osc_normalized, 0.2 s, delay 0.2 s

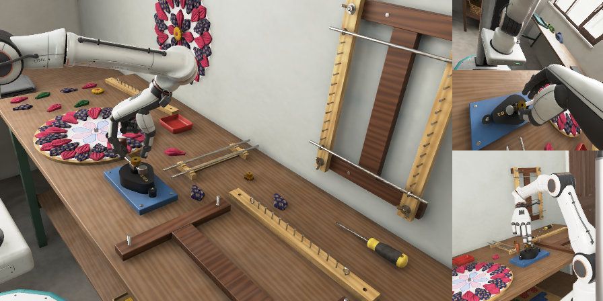R 505 -93 922, 0 -1 -100, -70 71 0, 38, tips 21 37 177, 34 96 178, 9 96 178, -14 57 94, -30 56 85. Base. Camera 39 -1012 1524, 58 64 -50, 76 -64 5

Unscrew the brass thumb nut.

[0.000, 0.002, -0.002, 0.005, -0.001, -0.012, 0.44, 0.000, 0.000, 0.000, 0.000, 0.000, 0.000, 0.000, 0.000, 0.000, 0.000, 0.000, 0.000, 0.000, 0.000, 0.000, 0.000, 0.000, 0.000]
